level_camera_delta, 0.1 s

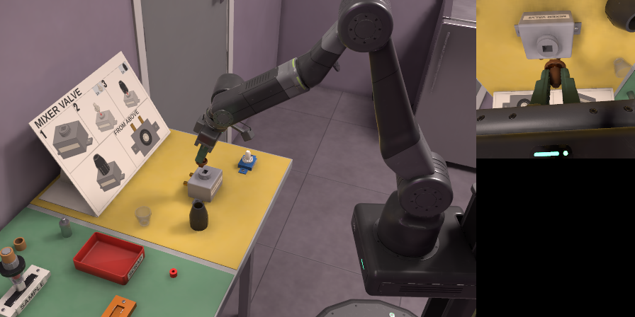R -78 832 1056, -32 94 11, -31 1 -95, 15. Camera 965, 1 62 78, 100 -2 0

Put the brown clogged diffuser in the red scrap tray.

R472493460500492501486
